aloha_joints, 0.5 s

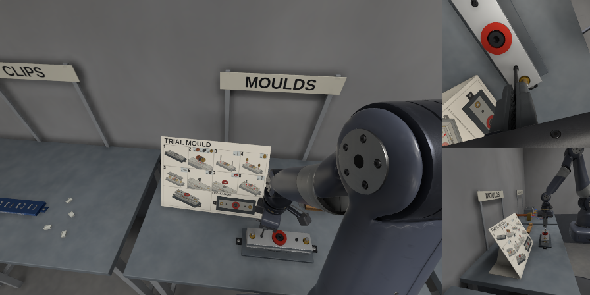R joints -18 25 117 3 37 -68, 358 108 157, 1 4 -100, -99 10 -1, 4. Torso joints 586. Base. Camera 21 173 796, 70 17 -69, 24 -97 0
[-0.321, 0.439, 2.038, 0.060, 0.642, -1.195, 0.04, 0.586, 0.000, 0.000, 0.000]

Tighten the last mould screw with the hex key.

[-0.321, 0.464, 2.000, 0.053, 0.701, -2.331, 0.00, 0.586, 0.000, 0.000, 0.000]
